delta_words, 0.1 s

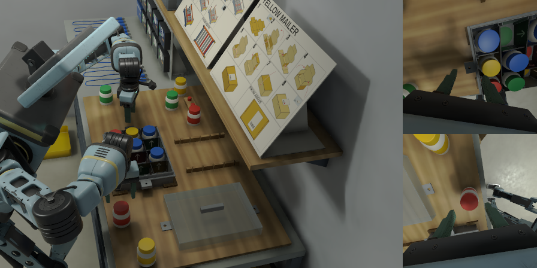R -170 1081 1030, 0 100 1, -95 0 -30, 68. L -190 1080 1459, 1 100 0, -13 0 -99, 57. Base. Camera 1208, 5 62 78, 100 -8 0

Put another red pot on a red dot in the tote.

R right 1 near 4 tipaway 0 L right 0 B500500500
